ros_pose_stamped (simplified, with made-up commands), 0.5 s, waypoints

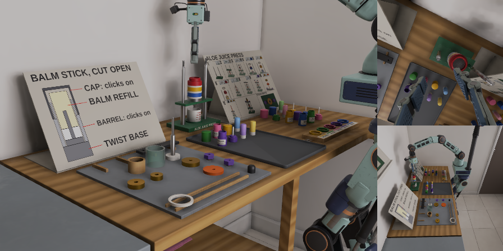R 620 252 278, 1 1 -100, 64 -77 0, 63. Base. Camera -424 1441 441, 65 -72 -26, -74 -67 1
pose: {position: {x: 0.6196, y: 0.2519, z: 0.2785}, orientation: {x: -0.940, y: -0.341, z: -0.005, w: 0.002}}
gripper: {position: 0.0631}
base: {forward: 0.0000, left: 0.0000, turn_left: 0.000}

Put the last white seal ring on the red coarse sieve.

pose: {position: {x: 0.5006, y: 0.3997, z: 0.2818}, orientation: {x: -0.939, y: -0.344, z: 0.000, w: 0.003}}
gripper: {position: 0.0701}
